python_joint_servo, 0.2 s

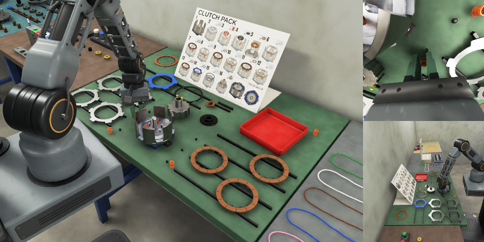R joints -29 41 114 -9 34 -21, 397 170 27, -9 -15 -99, -85 53 0, 16. Torso joints 577. Base. Camera -58 -631 703, 50 60 -62, 77 -64 -1
arm.servo_j([-0.509, 0.717, 1.995, -0.154, 0.585, -0.366])
arm.gripper.move(0.016)
torso.move(0.577)
base.move(0.000, 0.000, 0.000)

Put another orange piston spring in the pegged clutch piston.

arm.gripper.move(0.008)
